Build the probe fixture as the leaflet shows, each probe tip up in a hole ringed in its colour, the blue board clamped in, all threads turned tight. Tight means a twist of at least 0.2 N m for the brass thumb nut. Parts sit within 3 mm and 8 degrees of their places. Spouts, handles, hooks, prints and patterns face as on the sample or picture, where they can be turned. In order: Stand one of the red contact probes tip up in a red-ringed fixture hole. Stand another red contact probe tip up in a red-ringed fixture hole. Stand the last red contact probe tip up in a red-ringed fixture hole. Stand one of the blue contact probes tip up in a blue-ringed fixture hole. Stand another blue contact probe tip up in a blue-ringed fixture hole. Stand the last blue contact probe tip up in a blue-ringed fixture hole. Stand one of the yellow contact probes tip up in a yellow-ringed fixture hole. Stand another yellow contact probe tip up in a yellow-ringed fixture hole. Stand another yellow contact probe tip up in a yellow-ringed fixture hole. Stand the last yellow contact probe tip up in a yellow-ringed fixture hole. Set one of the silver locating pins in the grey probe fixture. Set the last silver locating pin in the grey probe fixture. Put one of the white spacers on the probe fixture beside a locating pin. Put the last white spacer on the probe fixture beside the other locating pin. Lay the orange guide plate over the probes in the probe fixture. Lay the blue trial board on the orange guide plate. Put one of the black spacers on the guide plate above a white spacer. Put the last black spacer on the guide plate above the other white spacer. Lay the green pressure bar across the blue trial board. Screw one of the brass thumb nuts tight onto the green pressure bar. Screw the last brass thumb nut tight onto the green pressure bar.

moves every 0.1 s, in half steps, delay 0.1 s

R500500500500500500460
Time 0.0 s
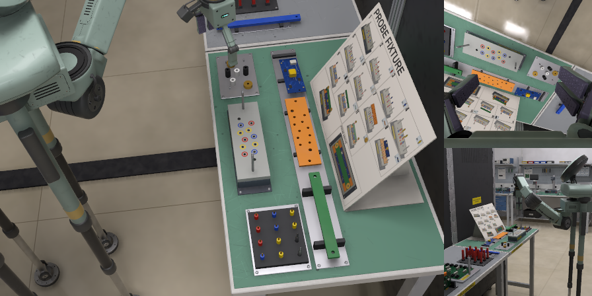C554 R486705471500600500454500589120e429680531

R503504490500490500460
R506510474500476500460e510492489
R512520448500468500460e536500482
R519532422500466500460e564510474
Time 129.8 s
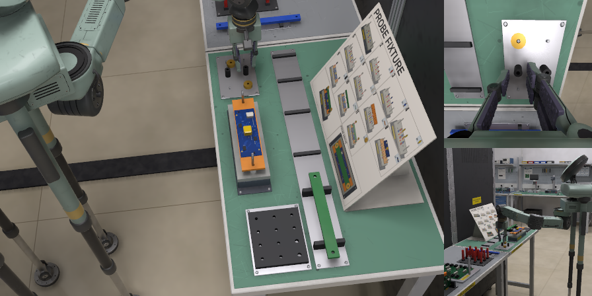C554 R501762516500600500400500490029e417712548

R500516500
R500508500500500500471
R500504500
hold
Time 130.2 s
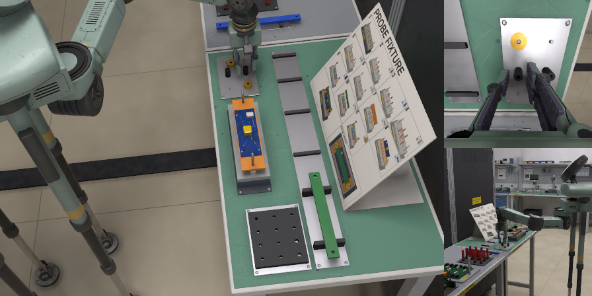C554 R501766516500600500400500490028e417714549

R500502500
hold
hold
R500490500
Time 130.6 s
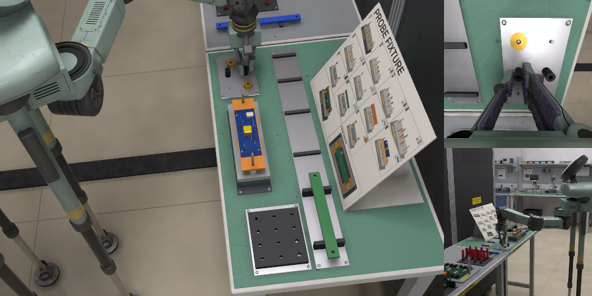C554 R501766516500600500400500490014e417714549

R501476498
R500458487
R498448468
R497440447
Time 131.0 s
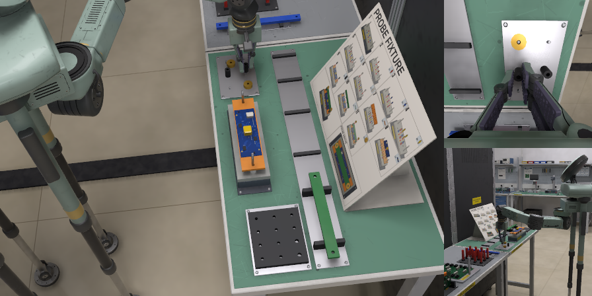C554 R501761515500600500400500490013e417711548

R494436430
R494440421
R496444418
R497446416
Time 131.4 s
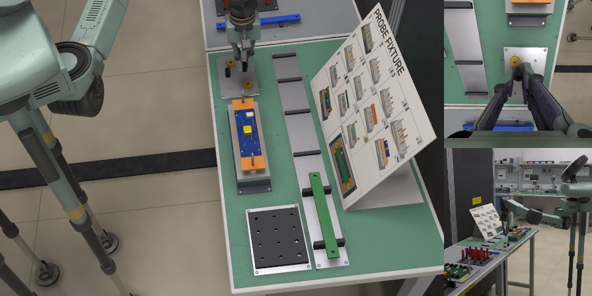C554 R500748501500600500400500490013e422703545

R496448413
R496456413
R495468420
R497488443
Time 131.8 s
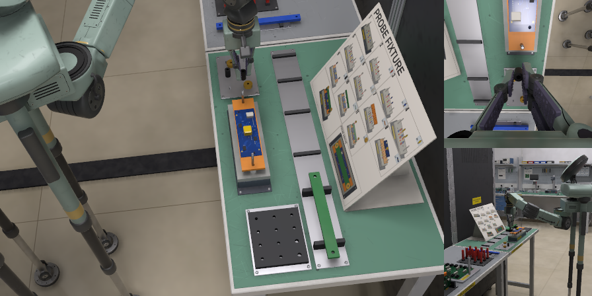C554 R499737483500600500400500490013e431695539

R498506468
R499510488
hold
hold
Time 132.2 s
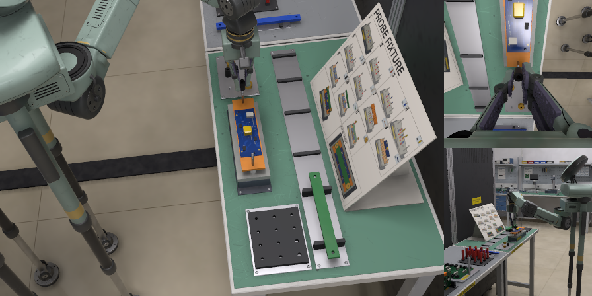C554 R499736475500600500400500490013e434693536

R500506500
R502514501
R502522501
R500526500
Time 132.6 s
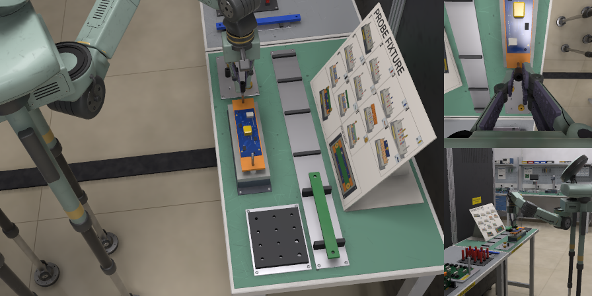C554 R499738475500600500400500490013e435693536

R500522500
R500516500
hold
hold
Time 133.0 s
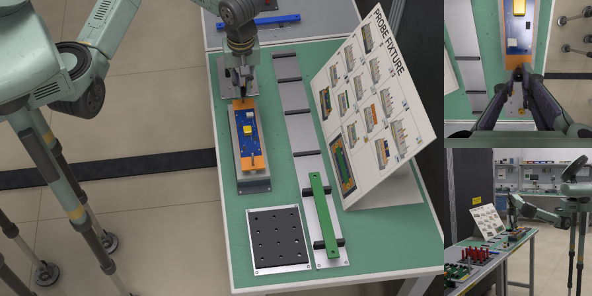C554 R499743475500600500400500491013e435695537

R500500500
hold
R500502500
R500510500
R500520500
R500526500
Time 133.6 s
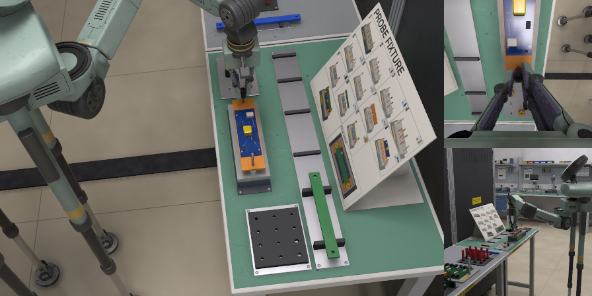C554 R499744475500600500400500490013e435696537

R500528500
R499522502
R500512500
R500506500
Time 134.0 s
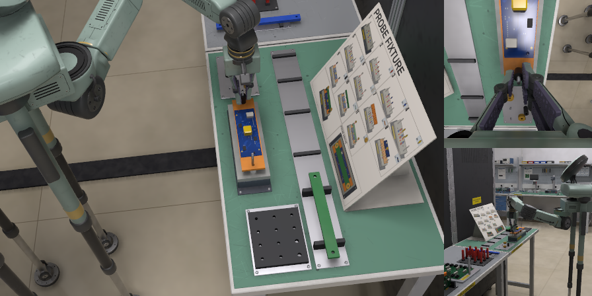C554 R499749475500600500400500490013e435698538

hold
hold
R500500500500500500510
hold
hold
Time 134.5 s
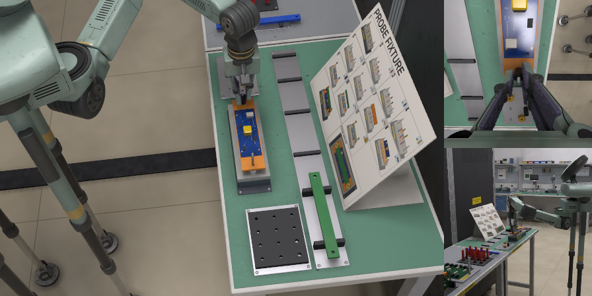C554 R499750475500600500400500490013e435698538

hold
hold
hold
R500492500
R500476500
